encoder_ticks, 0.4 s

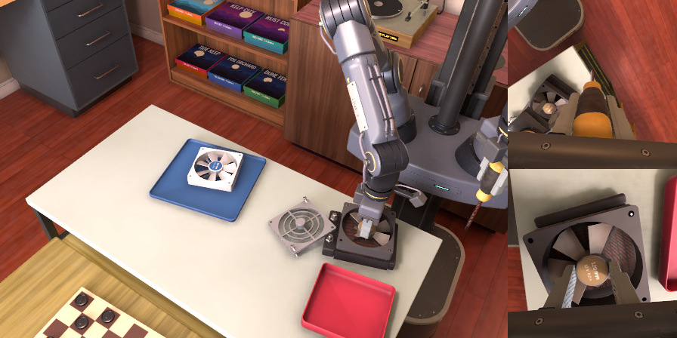R joints -12 41 14 102 -35 52 -47, 439 -57 73, 0 0 -100, 99 10 0, 41. L joints -68 18 -54 92 -5 82 155, 401 138 297, 0 0 -100, 64 77 0, 31. Torso joints 500. Base. Camera 1164 60 963, -60 -36 -72, -51 86 0
1908,2512,2206,3210,1648,2642,1515,41,1279,2258,1434,3099,1995,2978,3815,31,500,0,0,2048

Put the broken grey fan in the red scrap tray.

1905,2480,2220,3199,1669,2684,1501,25,1279,2258,1434,3099,1995,2978,3815,16,500,0,0,2048
